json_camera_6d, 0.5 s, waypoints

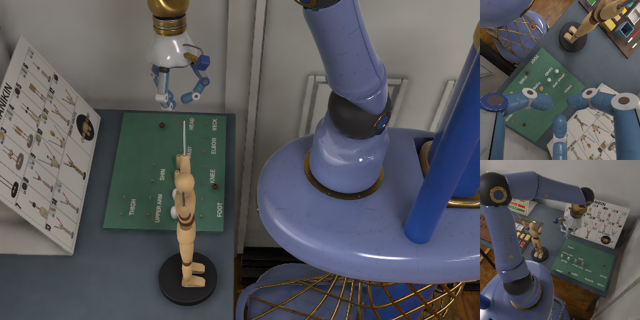R -124 -108 1195, 0 83 55, -97 13 -19, 21, tips 0 -19 132, 16 9 132, -16 9 132. Base. Camera 1160, 5 -66 -75
{"arm": {"position": [-0.124, -0.108, 1.195], "rotation": [0.224, 0.537, -0.813, -0.975, 0.126, -0.185], "gripper": 0.021, "thumb": [0.000, -0.019, 0.132], "index": [0.016, 0.009, 0.132], "middle": [-0.016, 0.009, 0.132]}, "base": [0.000, 0.000, 0.000]}

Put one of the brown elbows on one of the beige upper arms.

{"arm": {"position": [-0.161, -0.105, 1.388], "rotation": [0.383, 0.612, -0.692, -0.924, 0.243, -0.296], "gripper": 0.021, "thumb": [0.000, -0.019, 0.132], "index": [0.016, 0.009, 0.132], "middle": [-0.016, 0.009, 0.132]}, "base": [0.000, 0.000, 0.000]}
